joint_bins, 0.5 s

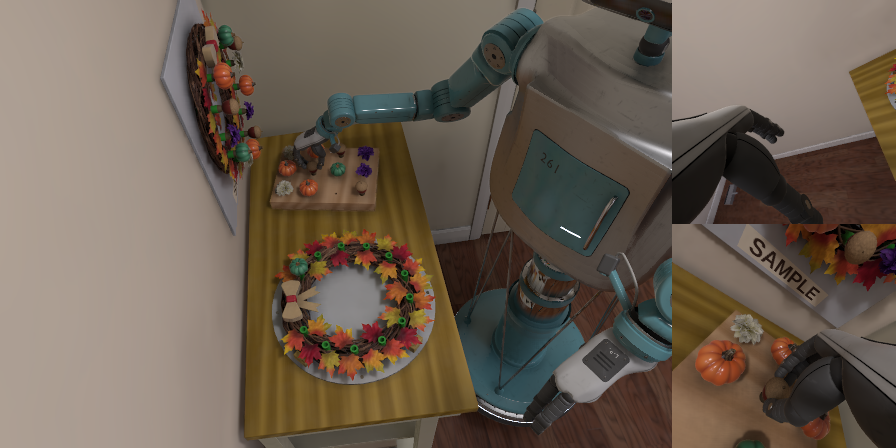R joints -7 31 32 92 17 -65 25, 345 -612 75, 0 1 -100, 66 -75 -1, 28, tips 15 25 124, 21 68 125, 4 68 125. L joints 120 67 -109 134 66 -73 72, 422 250 357, 0 0 -100, -100 0 0, 96, tips 15 12 123, 21 -106 124, 4 -106 125. Torso joints 405. Base. Camera 743 291 1046, -27 -55 -79, -83 55 -10

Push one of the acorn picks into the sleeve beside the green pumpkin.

126 143 139 161 146 91 124 33 129 130 128 129 126 128 128 127 128 128 128 128 128 128 128 128 255 128 128 128 128 128 128 128 128 128 128 128 128 128
